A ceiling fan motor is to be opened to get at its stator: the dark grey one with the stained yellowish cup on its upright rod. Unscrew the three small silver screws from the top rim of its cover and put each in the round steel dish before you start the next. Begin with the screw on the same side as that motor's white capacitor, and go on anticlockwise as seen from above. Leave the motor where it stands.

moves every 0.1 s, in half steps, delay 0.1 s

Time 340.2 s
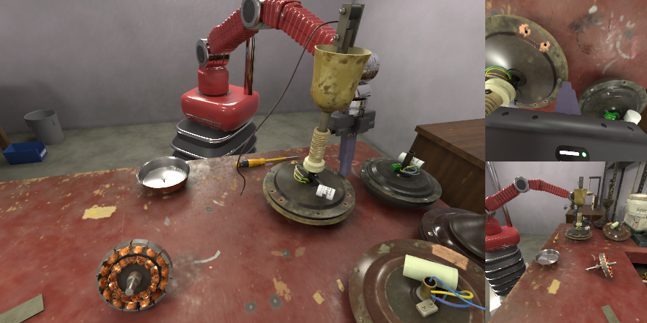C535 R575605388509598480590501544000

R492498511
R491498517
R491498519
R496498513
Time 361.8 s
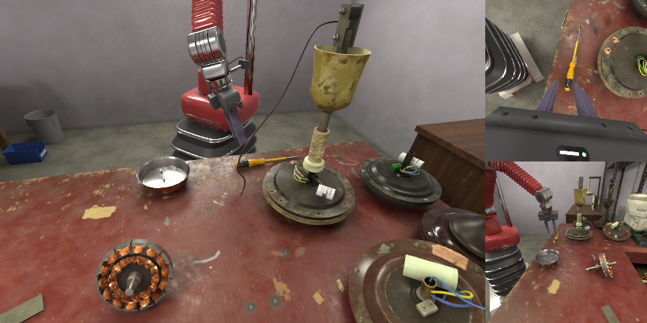C535 R502596419536593512538498408040

R537514506518504467500
R534512504516506464500
R530512501514506464500
R525520496512506468500
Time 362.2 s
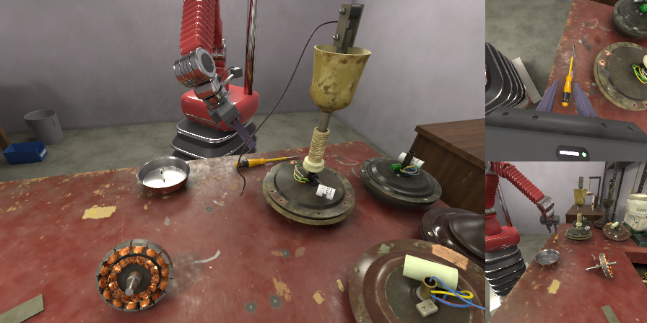C535 R510600420557579522535501406040

R521528496509506473500
R515538496505504483500
R506540499502502490500
R502528500
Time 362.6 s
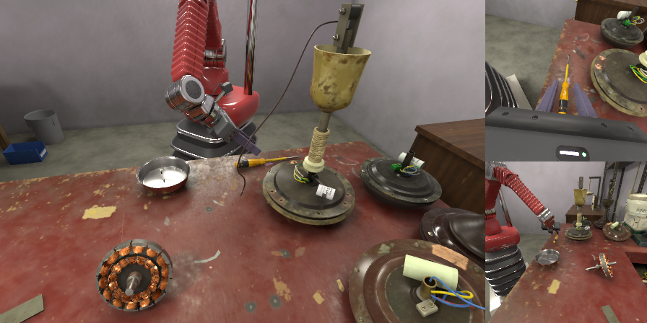C535 R513607419569568524532500405040

hold
hold
hold
hold
hold
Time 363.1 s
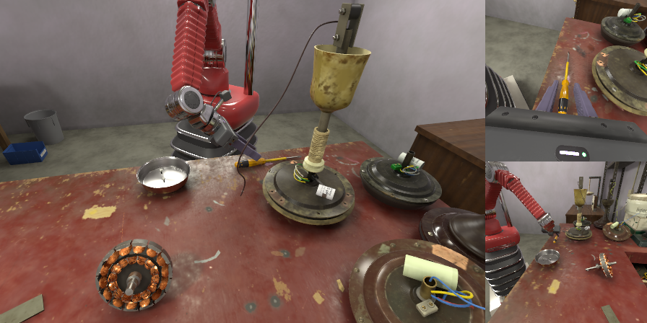C535 R514609419570567524532500405040

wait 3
R500510500
R500520500
R500530500
R498530500
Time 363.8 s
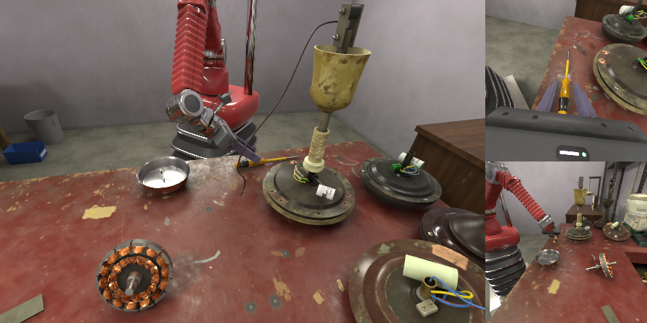C535 R514612419570567524532500405040

R498528500
R500520502
R502510500
hold
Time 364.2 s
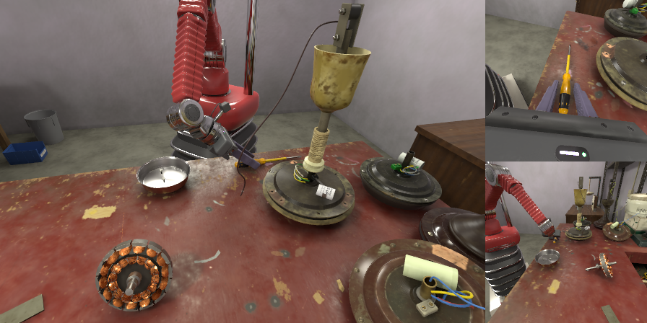C535 R513618419570567524532500405040

R500498500
hold
R500498502500500500461
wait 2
R500498500
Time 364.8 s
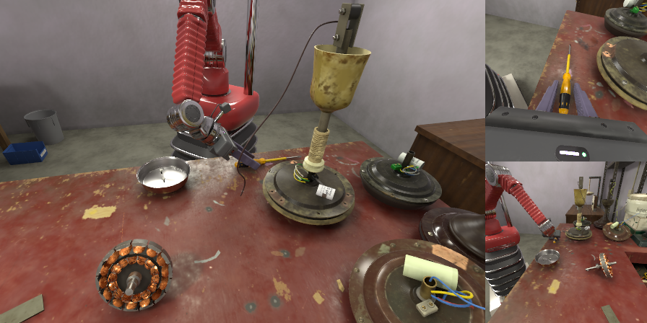C535 R513618419570567524532500405032

hold
hold
hold
hold
R500472500
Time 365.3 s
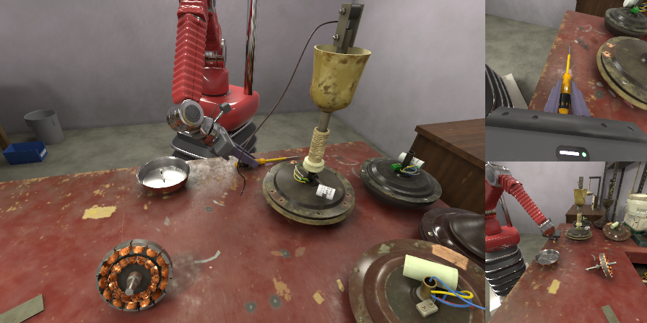C535 R513618419570567524532500405023

R500446500
R498422500491500505500
R496420501483500507500
R492422501474502508500
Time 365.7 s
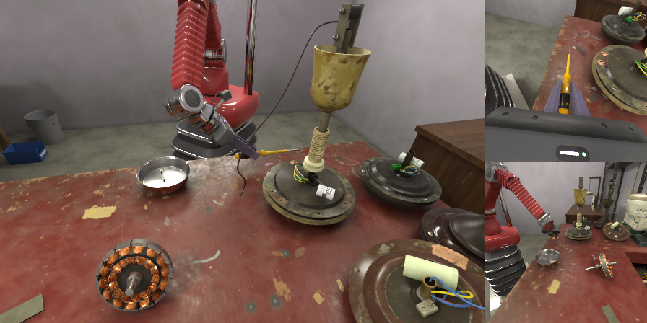C535 R513605419568570519532495405023

R490434500470502509500
R487440504468500511500
R485442506467500513500
R482442509467500515500
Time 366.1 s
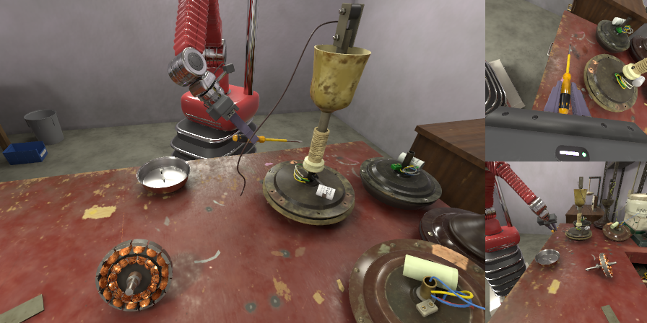C535 R510593419563577503532477408023

R482442511469502515500
R479444515469502515500
R477446516469500515500
R476446520469500515500
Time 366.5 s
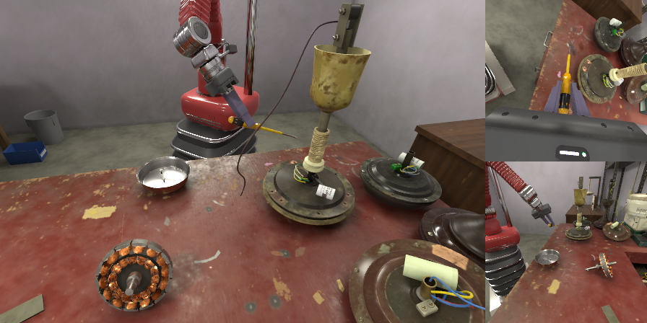C535 R506581422555582484535460415023

R474446522469500515500
R473448526469500517500
R471450527469502517500
R471452529469502517500
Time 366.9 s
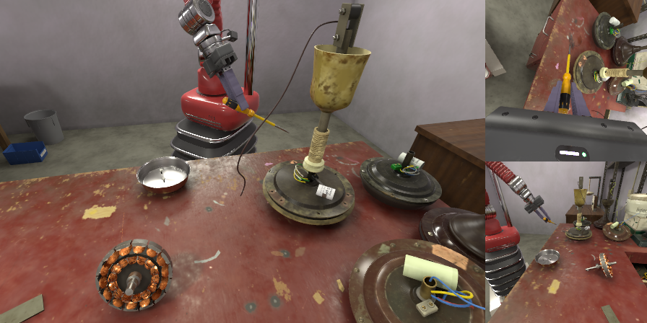C535 R501571427545582465540446426023

R466454531471502517500
R466456535470502519500
R466458535473502518500
R468464533475502516500
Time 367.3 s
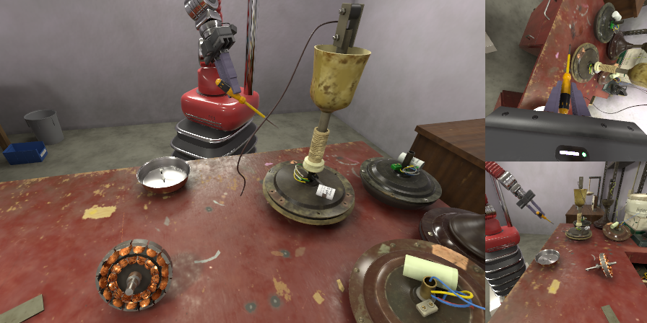C535 R494562433535577447546437438023

R471470529477502514500
R477476527482502513500
R482480521486502510500
R490488512493500507500
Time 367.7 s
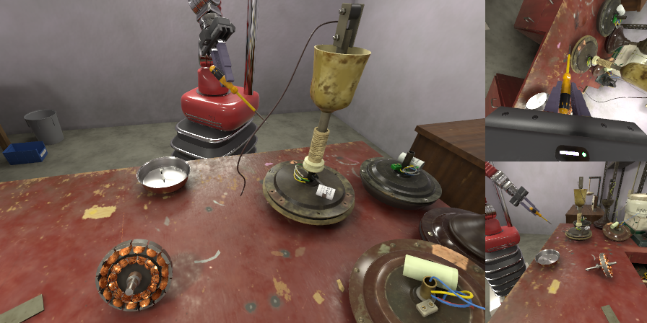C535 R489557439527572437551433446023

R495494503
hold
hold
R511492486503500505500
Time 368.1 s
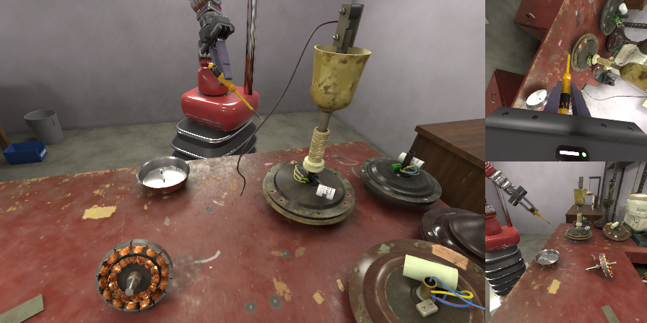C535 R488557439527572436553433447023

R522488469508502512500
R529484458509502516500
R531482459507500517500
R531480459503500519500
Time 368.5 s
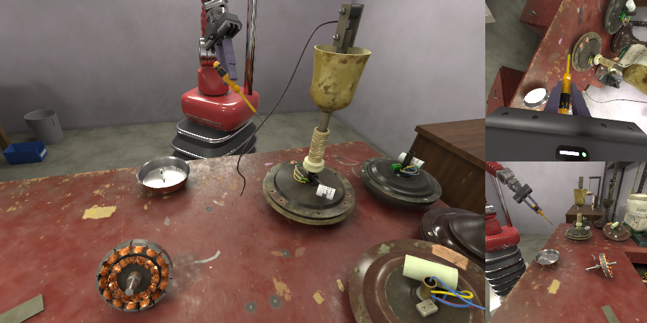C535 R494554432519578440558442443023

R535478463500502522500
R540474468498502524500
R543474473496502526500
R543476477491502529500
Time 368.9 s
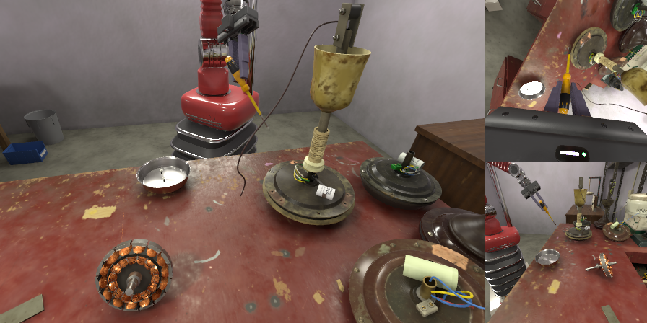C535 R500550426507580440566451443023

R542480479488504532500
R538486482484506532500
R532496481483508529500
R523506482481510529500
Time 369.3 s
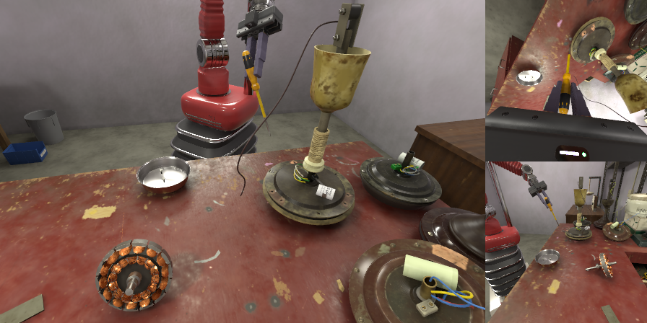C535 R509548422488574434573461444023

R520516479479510527500
R520522479478510525500
R522528477476508522500
R527532474476506520500
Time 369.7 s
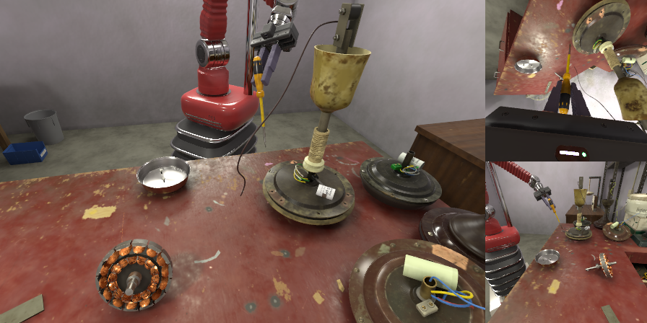C535 R514552417471560425576467444023

R529536473479504515500
R529534475488502508500
R524530478495500503500
R513516486
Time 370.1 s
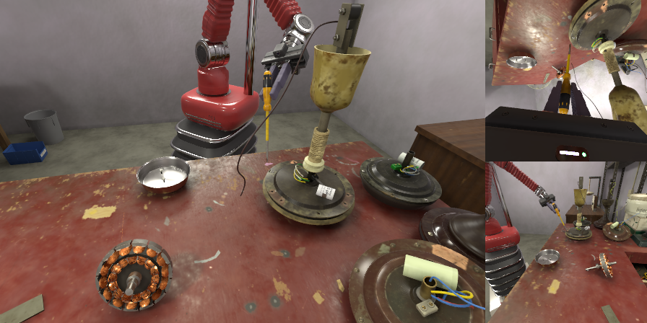C535 R520560412464548420578468446023

hold
hold
hold
hold
hold
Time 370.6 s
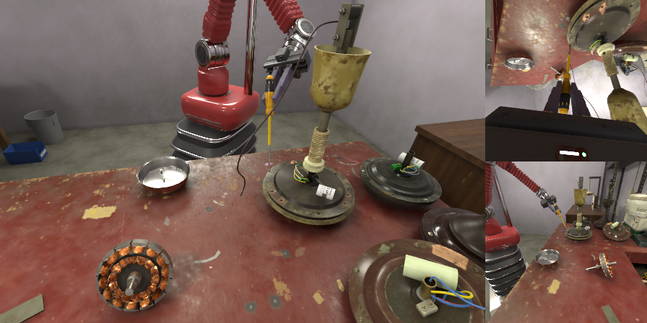C535 R520561411464548420578468446023

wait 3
R506500501
R510504502
R512508502
R510508500
R508504499
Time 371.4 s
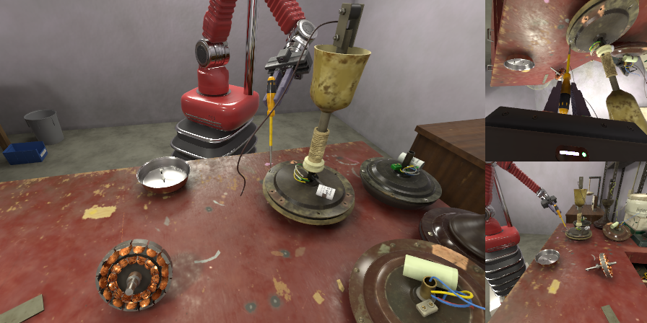C535 R522562411464548420578468446023

R502502498
hold
hold
hold
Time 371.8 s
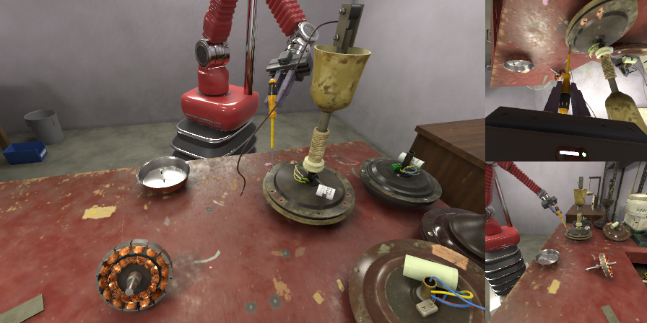C535 R523563411464548420578468446023

R500500498
R499500496
hold
R500498500
hold
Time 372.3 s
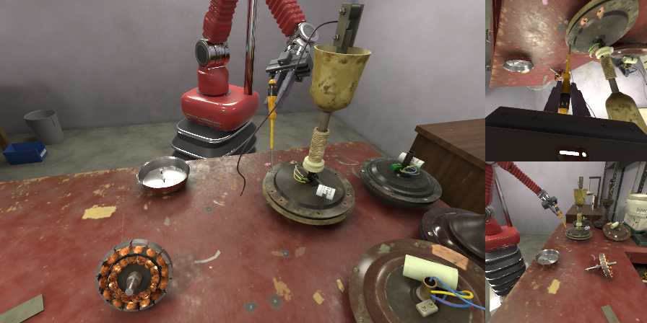C535 R523564410464548420578468446023

hold
R500500500
hold
R500500500
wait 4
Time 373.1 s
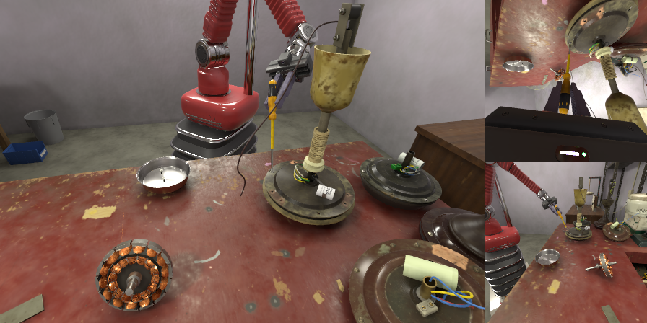C535 R523564410464547420578468446023

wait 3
R502502500
R504502501
R504502501
R504502501
R504502501
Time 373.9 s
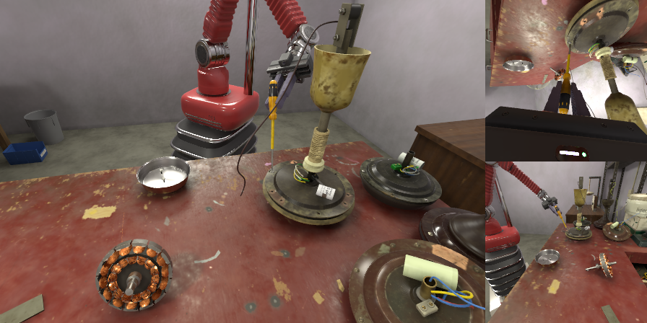C535 R523564411463547420578468446023

R506502501
hold
hold
hold
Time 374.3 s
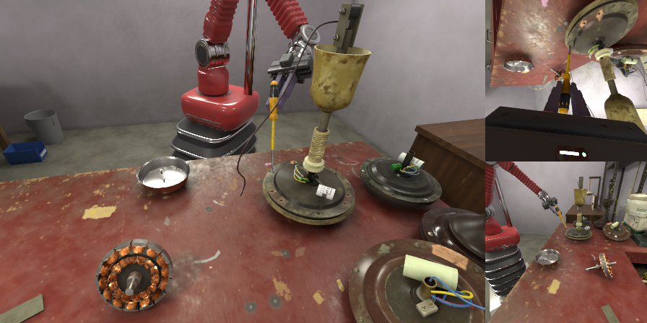C535 R524564411463547420578468445023

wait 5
R494498497500492498500
R489500496500484498500
R485502495500478498500
R487504494500476500500
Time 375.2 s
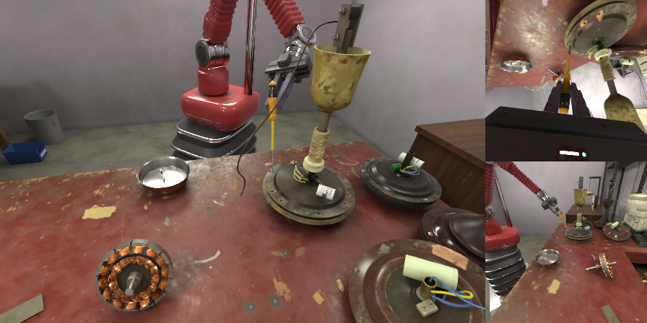C535 R522565410469547417581468451023

R486502489504472501500
R484498487506468501500
R485496481510466504500
R490496476513466508500
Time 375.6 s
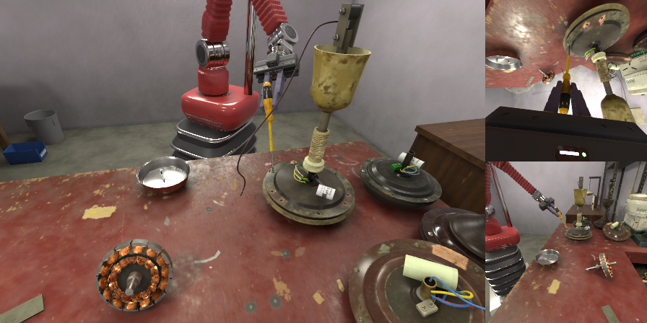C535 R519564408487549414590468469023

R497494471518468511500
R501494468518470511500
R505494468516476511500
R509494473514482511500
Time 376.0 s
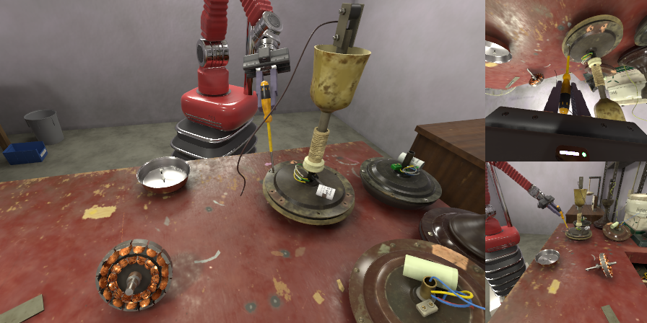C535 R518563403501557418596476484023

R510492477512484510500
R512492480510484510500
R512494480508484510500
R511494482508484510500
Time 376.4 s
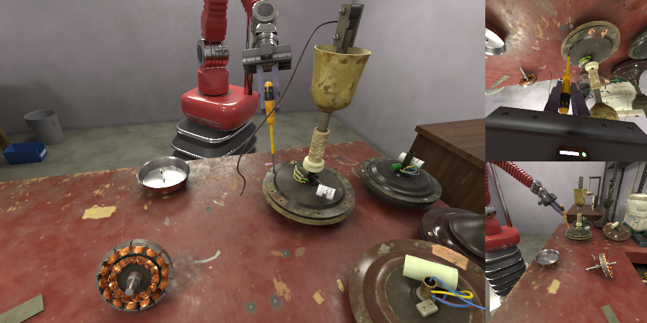C535 R520562398507566425599485496023

R511496484508482510500
R513496484508480510500
R513498486507478507500
R510498488505476507500
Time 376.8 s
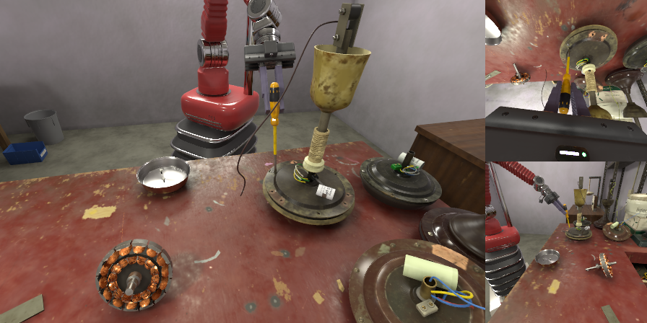C535 R523561394511571430599492508023

R510498490503476505500
R507500493502478502500
R505496497500486500500
R504490499500498498500
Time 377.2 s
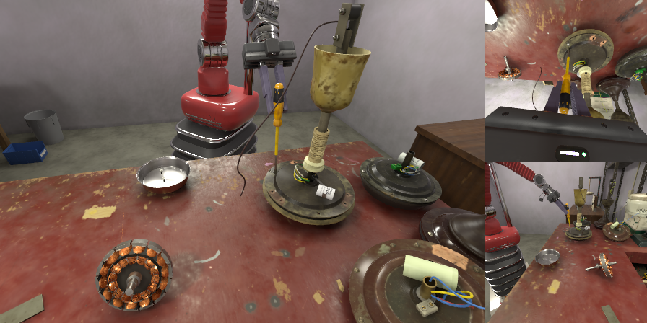C535 R523561393519573435597495523023

R502482498500506498500
R502478500
R500480502
hold
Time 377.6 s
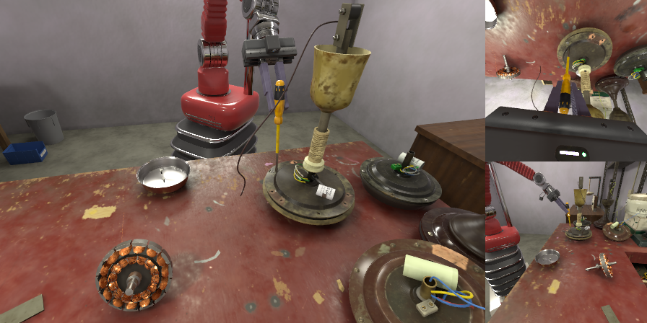C535 R524558392518573434598494521023

hold
hold
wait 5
R498496502500510498500
R493496503501518496500
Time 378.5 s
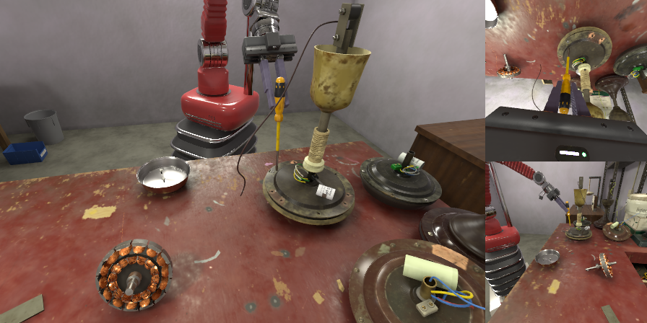C535 R524557392518573434598494520023

R491498507501526492500
R488500508501530492500
R489500514497530491500
R490502521493528491500
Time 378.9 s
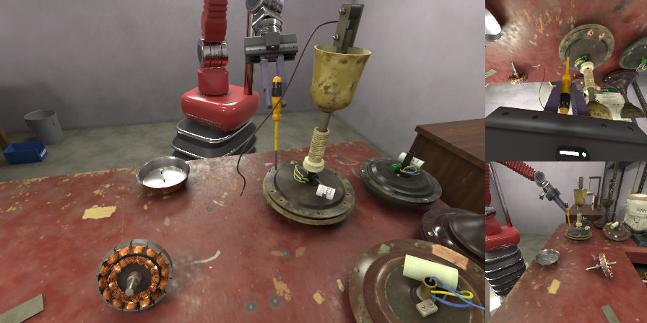C535 R522557394509573432599489502023

R489502527490528490500
R489504529490528490500
R491502529487528492500
R495506530487528492500
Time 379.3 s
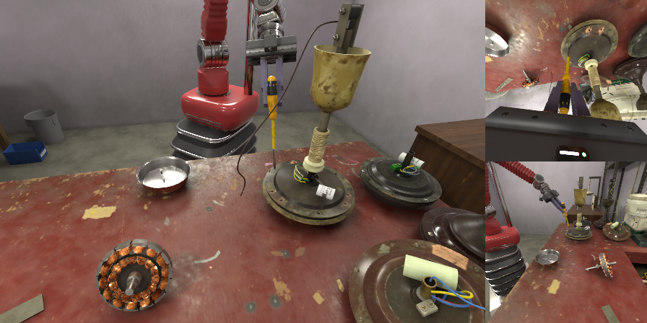C535 R520558398502569427598483486023

R501506531485530493500
R503508531485532493500
R505508529485534493500
R506508525487532494500
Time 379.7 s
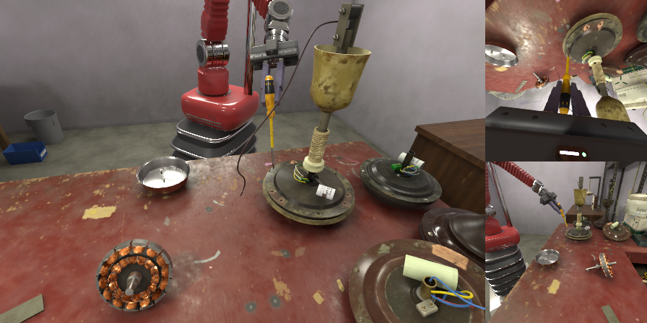C535 R520560405489561422592476469023

R508508522489528496500
R509508516490522498500
R508506514492516499500
R503502507496510499500
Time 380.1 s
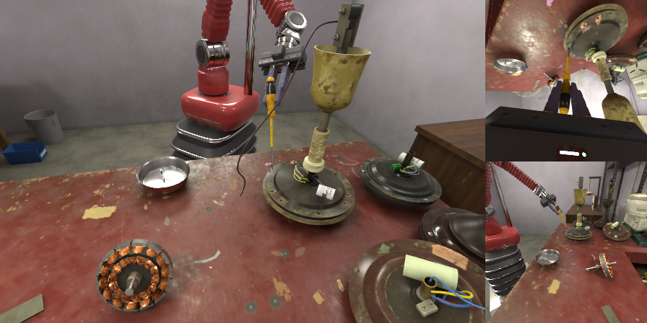C535 R522562409474554420583469453023

hold
R500498500
hold
hold
hold
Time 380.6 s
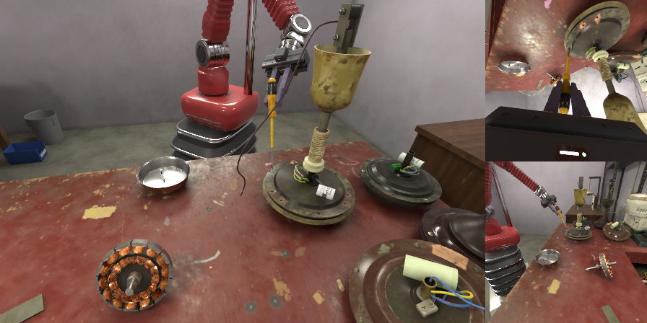C535 R522562410472554420581469451023

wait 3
R502500500
R504502499
R502504498
R500502500
R500502500
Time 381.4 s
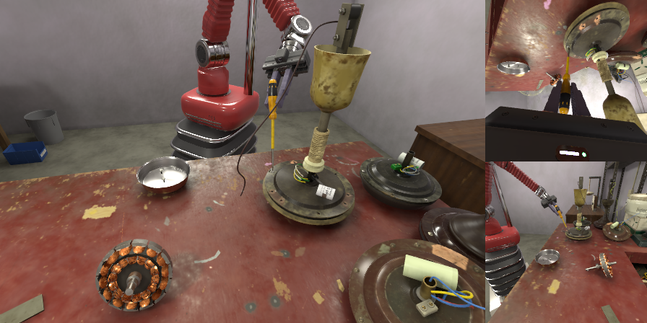C535 R523563410472554420581469451023

hold
R500500500
hold
R500498502500500498500
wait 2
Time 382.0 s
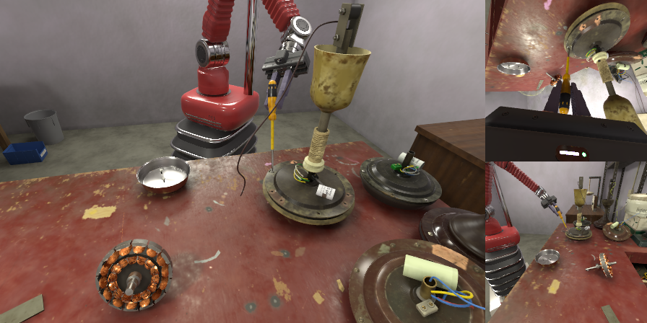C535 R523564410472554420581469450023

R502498500
hold
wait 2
R496500499500494498500
R492502499500490498500
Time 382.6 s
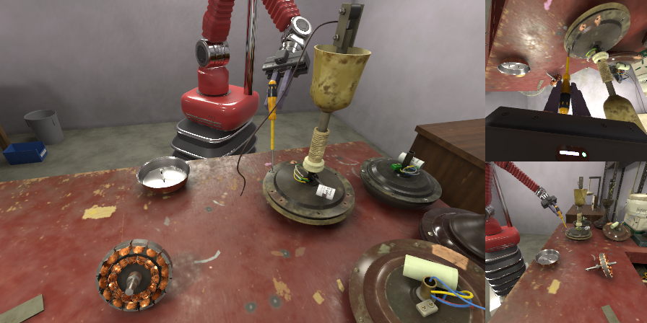C535 R523564410473554420581469451023

R488502500500486498500
R488504498500482500500
R485504495502476500500
R483502493500470502500
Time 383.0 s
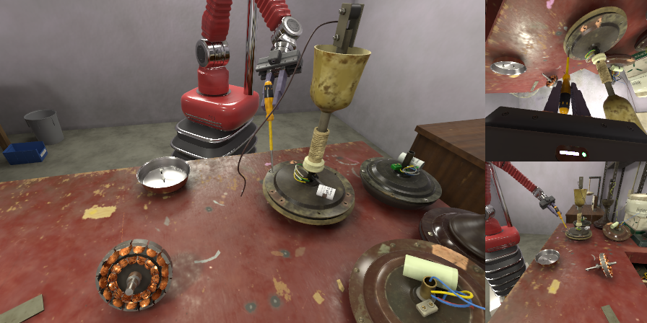C535 R520565409481554418585467459023

R483500491500468502500
R484498489502468502500
R488494486501468504500
R492492486501470504500
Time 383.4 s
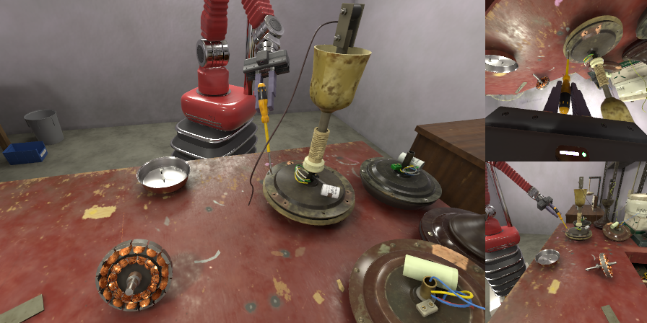C535 R517565408497556417592468475023

R497492491
hold
hold
hold
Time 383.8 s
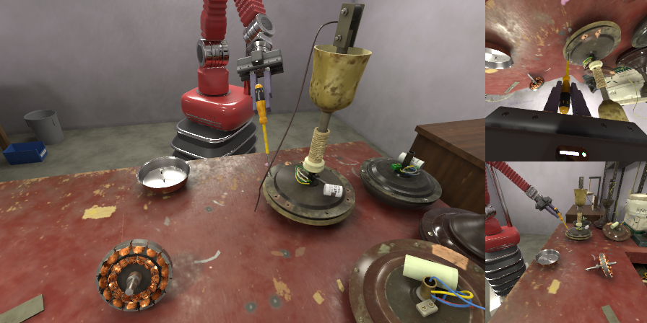C535 R515566406503557418594471483023

hold
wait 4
R508492501498506500500
R511494504500514500500
R511496506500518500500
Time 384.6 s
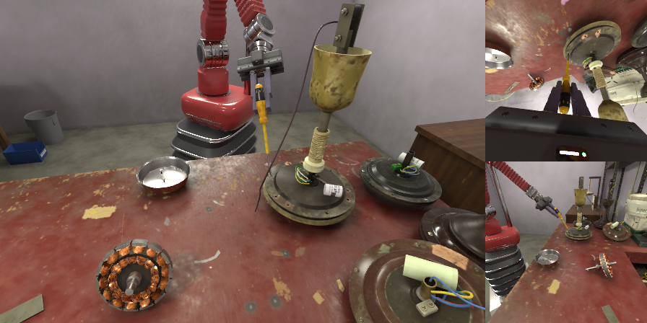C535 R516565406502557418594471482023

R509496506502516500500
R505492505502510500500
R502486500
R502486490506502501500
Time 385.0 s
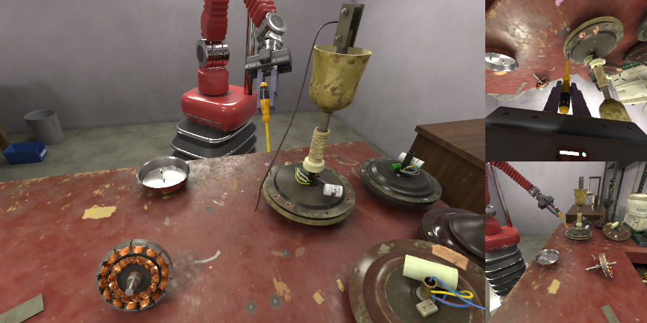C535 R518564407493558419591471472023

R505488481513502504500
R507490473521504506500
R507486469523504506500
R510486465526502504500
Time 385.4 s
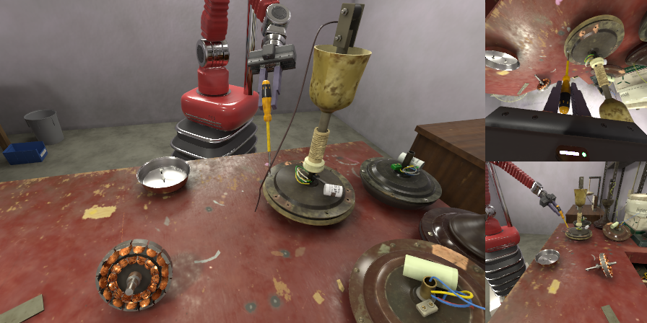C535 R519562404490564424592476468023

R512484464528502505500
R512486466526502504500
R511488469524502504500
R506490475518502503500
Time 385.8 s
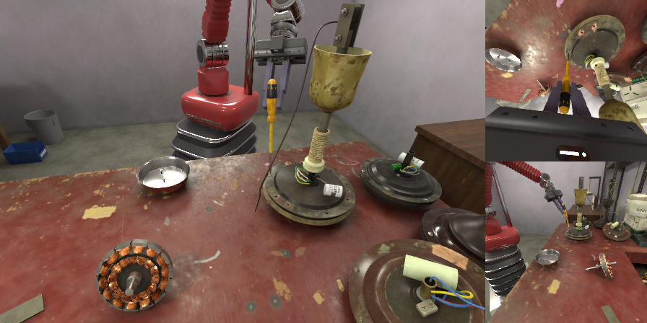C535 R521560396486578439591486462023

R505490481514502502500
R504492490508500501500
hold
hold
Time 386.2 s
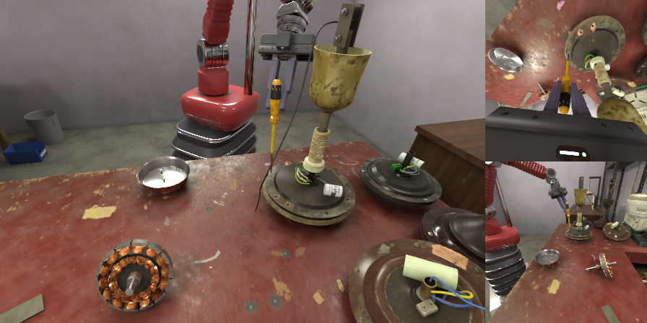C535 R522558392484583446591491460023

R500498500
hold
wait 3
R496500511492498499500
R490502525484496497500
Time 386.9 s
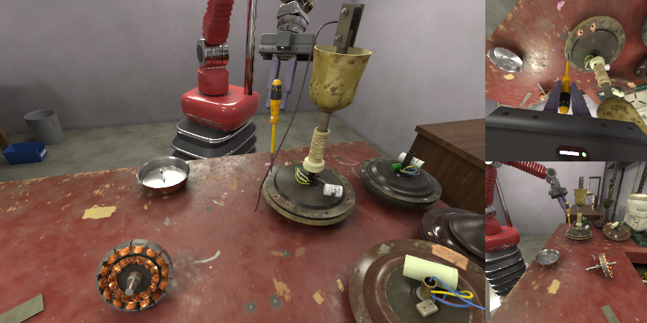C535 R521559393485582445591490460023

R486504536475494494500
R483508540471492493500
R483510538473492493500
R486510532477492494500
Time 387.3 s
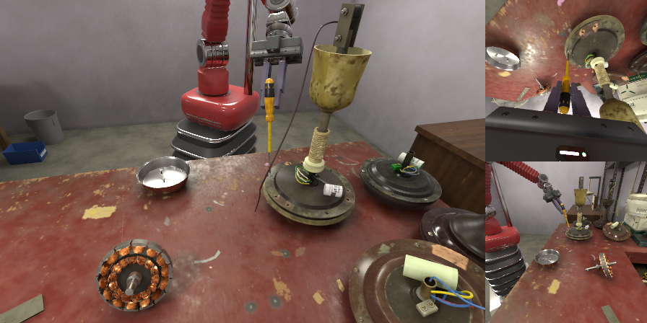C535 R518560400492570429593479468023

R487510528481494495500
R488510524483494495500
R488510522483494495500
R493506517487496496500
